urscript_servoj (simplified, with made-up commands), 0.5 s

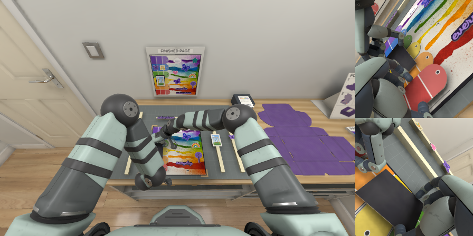R joints 96 -2 46 75 9 -18 -87, 474 110 30, 0 0 -100, 0 100 0, 35, tips 14 7 95, 12 70 94, 5 37 52, -8 36 47. L joints 106 -10 34 134 64 50 54, 352 100 24, 0 -1 -100, -100 -1 0, 26, tips 13 -13 91, 13 -66 92, 5 -38 53, -9 -36 47. Torso joints 772. Base. Head 0 50. Camera 132 0 681, 64 0 -77, 0 -100 0
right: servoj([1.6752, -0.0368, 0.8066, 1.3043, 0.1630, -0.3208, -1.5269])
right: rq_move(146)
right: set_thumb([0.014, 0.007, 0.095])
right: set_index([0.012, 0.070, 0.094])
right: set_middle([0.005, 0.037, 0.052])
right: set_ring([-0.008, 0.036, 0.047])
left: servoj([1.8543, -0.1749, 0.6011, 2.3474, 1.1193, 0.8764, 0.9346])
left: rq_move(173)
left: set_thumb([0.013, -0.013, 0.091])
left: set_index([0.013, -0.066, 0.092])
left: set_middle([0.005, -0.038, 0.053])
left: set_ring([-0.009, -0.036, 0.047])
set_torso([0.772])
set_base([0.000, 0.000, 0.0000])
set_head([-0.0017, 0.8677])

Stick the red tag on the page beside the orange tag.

right: servoj([1.6253, -0.0489, 0.8097, 1.2479, 0.1797, -0.3388, -1.4691])
right: rq_move(194)
right: set_thumb([0.014, 0.013, 0.094])
right: set_index([0.013, 0.065, 0.093])
left: servoj([1.8061, -0.2026, 0.5796, 2.3058, 1.1386, 0.8747, 0.9874])
left: rq_move(220)
left: set_thumb([0.013, -0.018, 0.090])
left: set_index([0.014, -0.060, 0.090])
set_base([0.000, 0.000, -0.0003])
